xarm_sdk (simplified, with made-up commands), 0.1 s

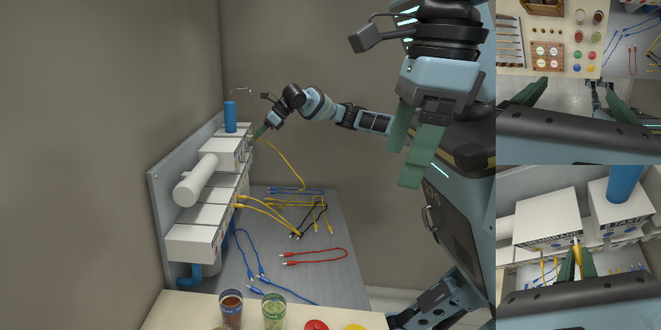R 633 -352 386, 69 0 -73, 0 -100 1, 14. L 355 331 561, 13 -2 -99, -17 -99 0, 110. Base. Camera 496 689 693, 15 -91 -38, -99 -15 -3
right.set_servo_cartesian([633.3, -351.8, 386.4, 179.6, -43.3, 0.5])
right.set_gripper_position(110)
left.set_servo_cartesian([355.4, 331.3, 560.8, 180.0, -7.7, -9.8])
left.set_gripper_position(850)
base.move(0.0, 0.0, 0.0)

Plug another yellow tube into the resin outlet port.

right.set_servo_cartesian([622.4, -332.7, 331.1, 179.6, -39.9, 0.5])
right.set_gripper_position(0)
left.set_servo_cartesian([355.3, 331.2, 561.1, 180.0, -7.7, -9.8])
base.move(0.1, 0.0, 0.0)
